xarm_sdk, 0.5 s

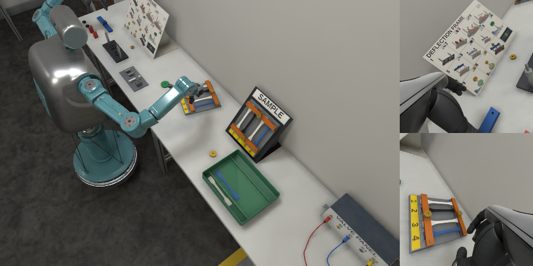R 512 -498 163, -1 0 -100, 94 34 0, 19, tips 17 23 107, 17 70 107, 6 43 74. L 428 503 172, 0 0 -100, -94 33 0, 96, tips 15 12 123, 21 -106 124, 4 -106 125. Base. Camera -34 -1287 1281, 32 45 -83, 81 -59 0
right.set_servo_cartesian([512.1, -498.4, 162.6, -179.7, -0.1, 110.0])
right.set_gripper_position(166)
right.move_thumb(16.7, 23.1, 106.7)
right.move_index(17.1, 70.3, 107.2)
right.move_middle(6.4, 43.5, 74.4)
left.set_servo_cartesian([428.3, 503.2, 171.8, -180.0, 0.1, -109.5])
left.set_gripper_position(850)
left.move_thumb(15.2, 12.0, 123.1)
left.move_index(21.2, -105.7, 124.2)
left.move_middle(4.1, -106.2, 125.3)
base.move(0.0, 0.0, 0.0)

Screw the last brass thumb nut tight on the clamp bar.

finish()
